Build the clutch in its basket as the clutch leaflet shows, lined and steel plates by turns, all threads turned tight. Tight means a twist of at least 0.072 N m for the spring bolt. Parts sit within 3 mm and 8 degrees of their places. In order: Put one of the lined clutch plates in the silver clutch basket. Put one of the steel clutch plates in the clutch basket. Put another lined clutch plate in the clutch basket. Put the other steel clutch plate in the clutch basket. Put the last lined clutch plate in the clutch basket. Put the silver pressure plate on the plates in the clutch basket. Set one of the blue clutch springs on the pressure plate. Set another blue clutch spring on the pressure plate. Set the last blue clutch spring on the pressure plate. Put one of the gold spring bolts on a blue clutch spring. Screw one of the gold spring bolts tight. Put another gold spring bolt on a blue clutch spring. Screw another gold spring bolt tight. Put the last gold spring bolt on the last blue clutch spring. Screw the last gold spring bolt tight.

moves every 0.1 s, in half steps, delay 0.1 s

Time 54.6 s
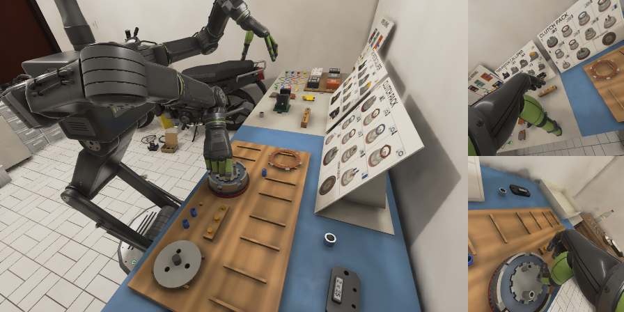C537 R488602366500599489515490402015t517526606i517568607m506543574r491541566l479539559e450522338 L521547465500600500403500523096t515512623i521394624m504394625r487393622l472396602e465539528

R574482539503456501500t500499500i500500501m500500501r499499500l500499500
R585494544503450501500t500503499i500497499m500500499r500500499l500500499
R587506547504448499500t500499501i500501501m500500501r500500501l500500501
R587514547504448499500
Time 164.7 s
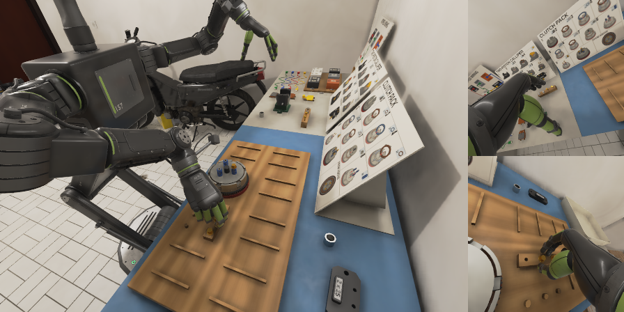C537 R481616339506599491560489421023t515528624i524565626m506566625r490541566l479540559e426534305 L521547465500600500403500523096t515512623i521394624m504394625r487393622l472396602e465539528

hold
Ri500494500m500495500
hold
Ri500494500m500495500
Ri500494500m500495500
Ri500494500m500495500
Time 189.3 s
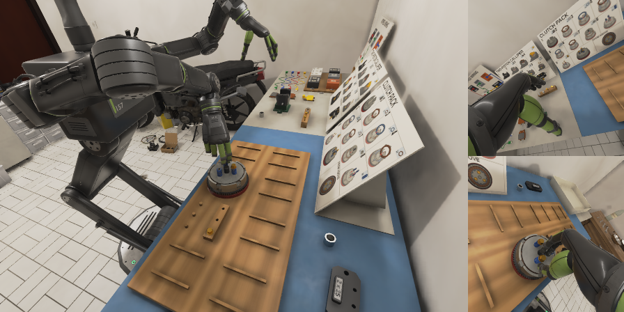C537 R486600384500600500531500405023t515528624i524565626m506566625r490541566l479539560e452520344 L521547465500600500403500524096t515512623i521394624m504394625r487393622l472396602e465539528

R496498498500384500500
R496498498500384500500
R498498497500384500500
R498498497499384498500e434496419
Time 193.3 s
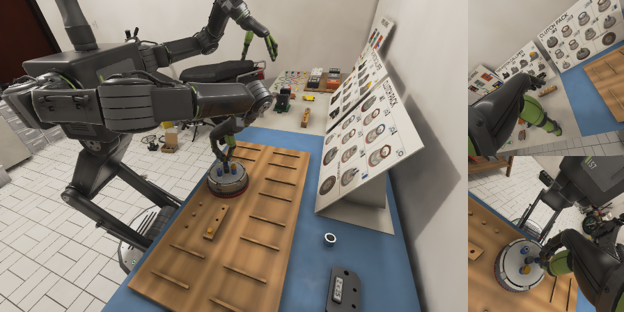C537 R486600384500600500410500543004t516536624i524554625m505556625r490543556l478541551e452534337 L521547465500600500403500524096t515512623i521394624m504394625r487393622l472396602e465539528

R494502494502618499500
R494502494502618499500
R494502494501616497500
R494502494501614497500e438448448
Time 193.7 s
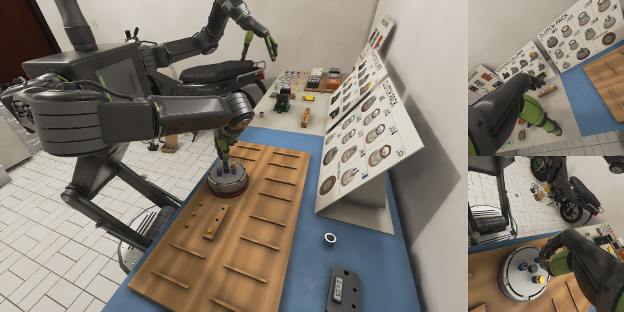C537 R486600384499600499475500597003t515537624i524554625m505557626r490543556l478541551e441532319 L521547465500600500403500524096t515512623i521394624m504394625r487393622l472396602e465539528

R492500496503590498500e454444471
R493500497503546498500
R493500497502514499500
hold
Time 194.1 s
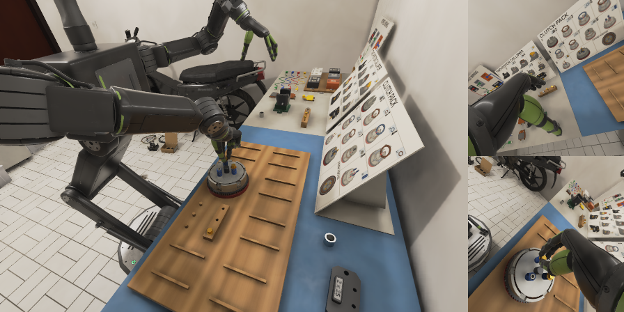C537 R486600384500600500527500596003t515538624i524555625m505558626r490543556l478541551e431522312 L521547465500600499403500523096t515512623i521394624m504394625r487393622l472396602e465539528

hold
Rt502513495i498494497m500492496r500500501
Rt501505498i499500499m501498498r500500503l501499502
R494500499499498498500t501494500i500507500m501505499r500496506l501499505
Rt500490501i501509501m501507500r500497508l501498507
Rt500489501i500509500m501507500l500499506
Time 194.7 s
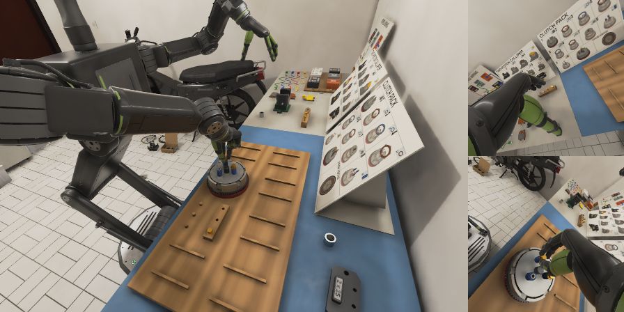C537 R486600383499600500528500596006t515537623i524558625m506559625r490542559l479540553e431522312 L521547465500600500403500524096t515512623i521394624m504394625r487393622l472396602e465539528

Rt500494501i500505500m500505500r500500504
Rt500498500i499501500m500501500l500500502
hold
R499498498
hold
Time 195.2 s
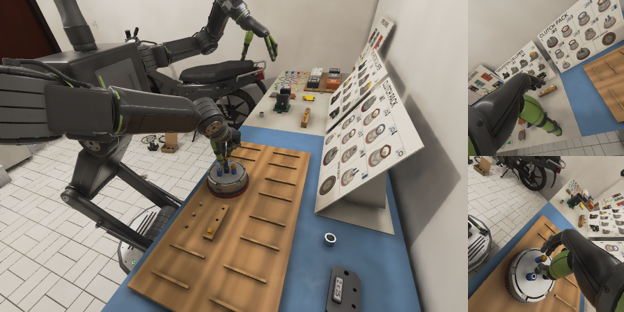C537 R485600383500600500527500596023t515528624i523566625m506566625r490540566l479539560e431522312 L521547465500600500403500523096t515512623i521394624m504394625r487393622l472396602e465539528

R499496498500480500500
R499498498497440499500
R499500498498406501500
R500500500498390501500
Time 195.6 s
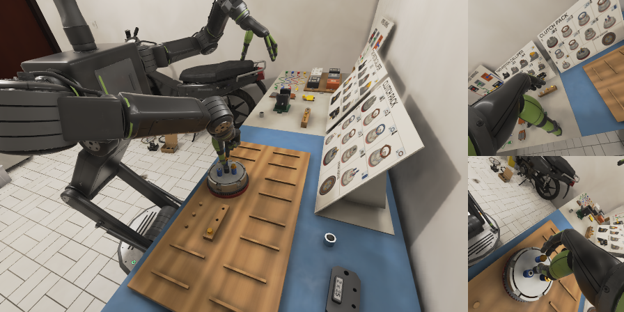C537 R485600383500600499498501600023t515528624i523565625m506566625r490540566l479539560e433526313 L521547465500600500403500523096t515512623i521394624m504394625r487393622l472396602e465539528

R498498501500384500500
R497498502498382501500
R498498501498382501500
R498498501497382499500
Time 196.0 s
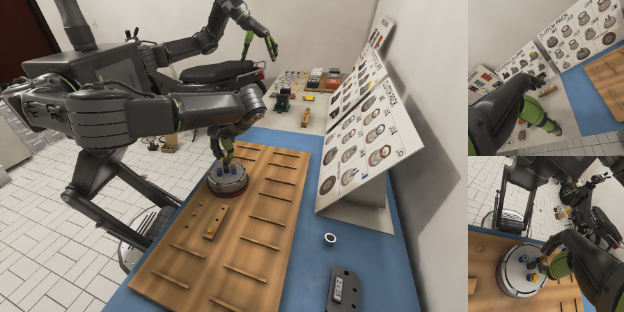C537 R486600383500600500423500564023t515528624i523565625m506566625r490540566l479539560e446534326 L521547465500600500403500524096t515512623i521394624m504394625r487393622l472396602e465539528

R498498501497382499500
R498498501496384501500e530490581
R497498499496384501500
R497496499496382498500
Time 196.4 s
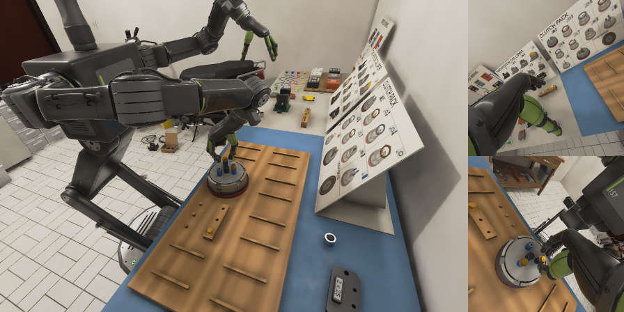C537 R486600384500600501402500482023t515528624i523565625m506566625r490540566l479539560e455535344 L521547465500600500403500524096t515512623i521394624m504394625r487393622l472396602e465539528

R497496499499382498500e503454537
R499498498497382499500
R499498498497382499500e491452508
R497498499499382498500
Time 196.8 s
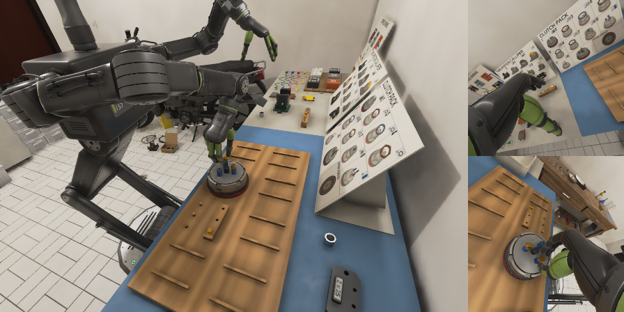C537 R486600384500600500451500413023t515528624i523565625m506566625r490540566l479539560e456527351 L521547465500600500403500523096t515512623i521394624m504394625r487393622l472396602e465539528

R496496498499384498500
R496496498498384501500e480478456
R497498499498384501500
R497498499500384500500
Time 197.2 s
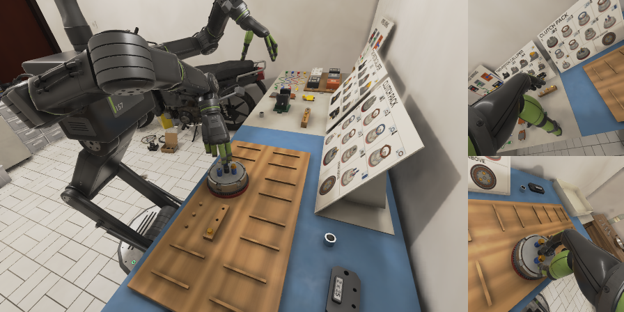C537 R486600384500600500536500407023t515528624i523565625m506566625r490540566l479539560e452519345 L521547465500600500403500523096t515512623i521394624m504394625r487393622l472396602e465539528

R496496498499384498500
R496498498499384498500
R496498498500384500500
R498498497500384500500e434496417
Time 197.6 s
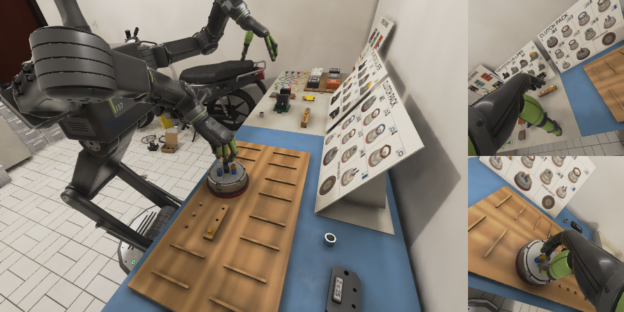C537 R485600384500600500594500467023t515528624i523565625m506566625r490540566l479539560e443516329 L521547465500600499403500524096t515512623i521394624m504394625r487393622l472396602e465539528

R499498496500398500500
R499496496501442497500
R501496497502482499500
hold
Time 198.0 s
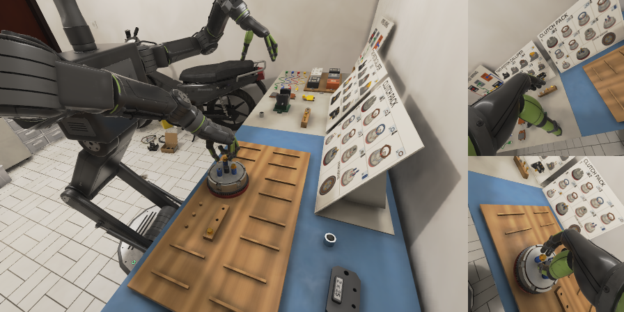C537 R485600384501600499597500525023t515528624i523565625m506566625r490540566l479539560e432515316 L521547465500600500403500524096t515512623i521394624m504394625r487393622l472396602e465539528

hold
Rt500505500i500495500m500495500
hold
Rt500505500i500495500m500494500
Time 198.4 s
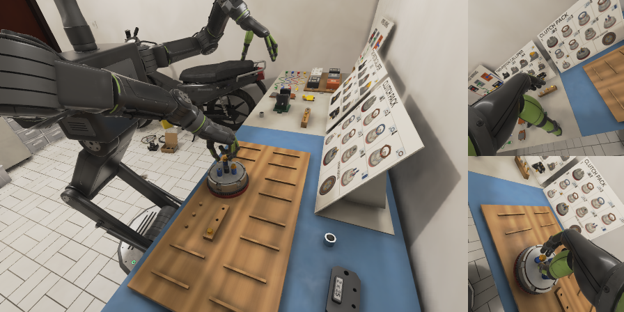C537 R485600384500600500597500525018t515530624i523563626m506563626r490540566l479539560e432515316 L521547465500600500403500523096t515512623i521394624m504394625r487393622l472396602e465539528

Rt500504500i500495500m500494500
Rt500504500i500499499m500499499
Rt500504500i500500499m500500499
Rt500504500
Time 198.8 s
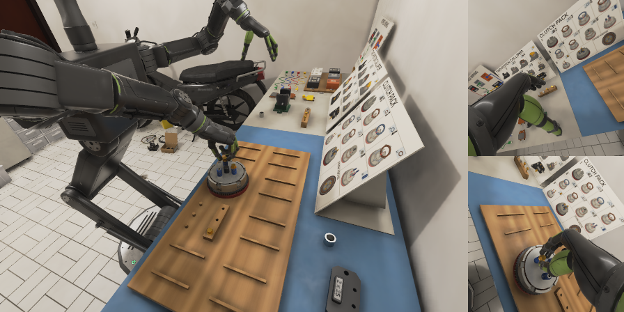C537 R486600384500600500597500525010t515535624i524560625m506560626r490540566l479539560e432515316 L521547465500600500403500523096t515512623i521394624m504394625r487393622l472396602e465539528

Rt500504500
Rt500504500i500501500
Rt500504499i499498500m500497499l500500499
Rt501510496i499494498m499493497r500500497l500500498
Rt502515493i499491497m499490496l501500497
R497500499500514500500r500500497
R497500499500558500500t502515494r500500497l501501497
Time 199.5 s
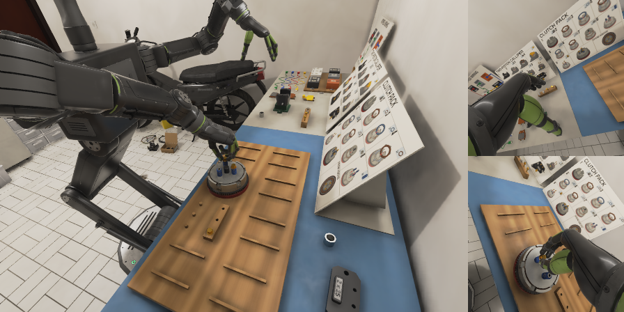C537 R485600384500600500597500525006t515539624i524560625m506560625r490540564l479539558e432515316 L521547465500600500403500523096t515512623i521394624m504394625r487393622l472396602e465539528

R498498501502598499500t501511496i499495499m500493497r500500497e557502563
R498498501502614499500t500510497r500500497l500500498
R500498500500618500500t500512496i498494498m500493497r500500497l500500498
R500498500501618502500t501514495i498493498m500492497l500500498e556514590
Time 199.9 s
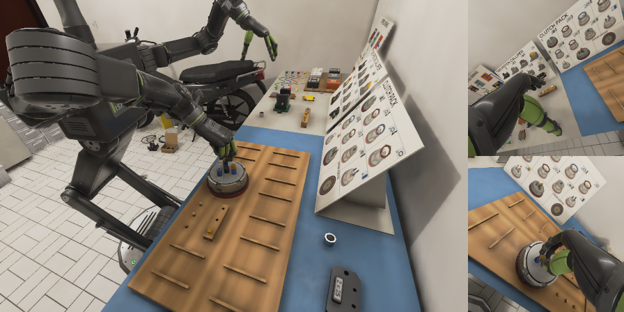C537 R485600384500600500594500465005t516539624i524559625m506559625r490540560l479540555e442516326 L521547465500600500403500524096t515512623i521394624m504394625r487393622l472396602e465539528

R499500498501618502500t501516494r500501498l500501498
R498500497500618500500l500501498
R498500497500618500500r500501499
R499500496501618502500r499501499l500501499
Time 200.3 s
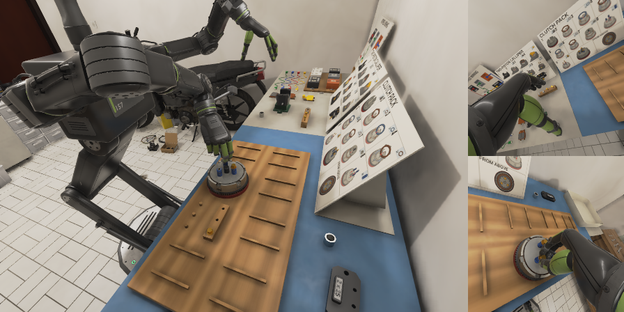C537 R486600384500600500533500406005t515539624i524559625m506559625r490541558l479541552e452520343 L521547466500600500403500523096t515512623i521394624m504394625r487393622l472396602e465539528

R498500494503618501500
R496500493502618499500e512530521
R496502493502618499500r500501499
R496502493503618501500
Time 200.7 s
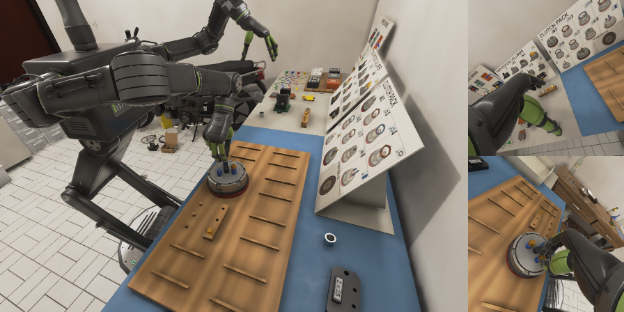C537 R486600384501600500449500414005t515538624i524558625m506558625r490541557l478542551e456528350 L521547465500600500403500523096t515512623i521394624m504394625r487393622l472396602e465539528

R496502493503618501500
R496502493503618501500
R496502493502618499500
R493502493502618499500
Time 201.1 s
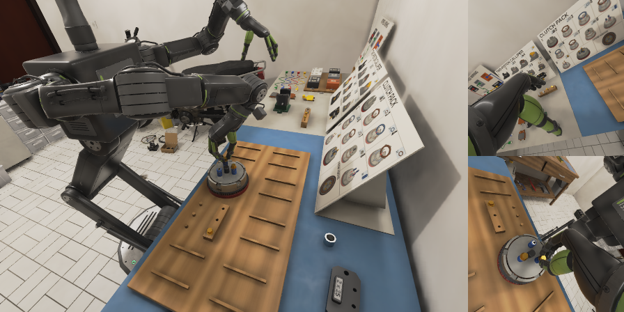C537 R486600384500600500401500483005t514537624i523557625m506558625r490542556l478542551e455534346 L521547465500600500403500524096t515512623i521394624m504394625r487393622l472396602e465539528

R493502493502618499500e464500418
R494502494502618499500i499497499m500494497r500501500e454490413
R494502494503618498500
R494502494503618498500t506518494
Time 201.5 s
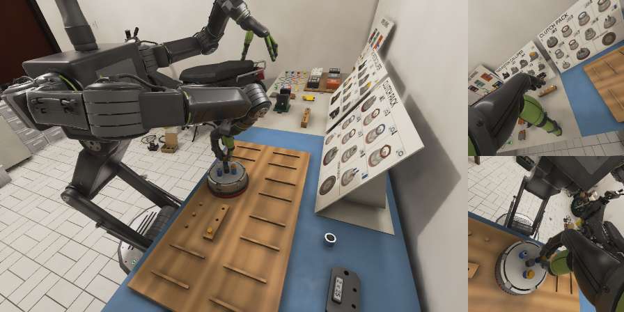C537 R486600384500600499424501565005t512537624i523556624m506558625r490542556l478542551e448533329 L521547465500600500403500524096t515512623i521394624m504394625r487393622l472396602e465539528

R495502496503618498500
R495502496503616498500
R493500497504602499500t506516494i499495498m500492496e448440465
R494500499504562499500
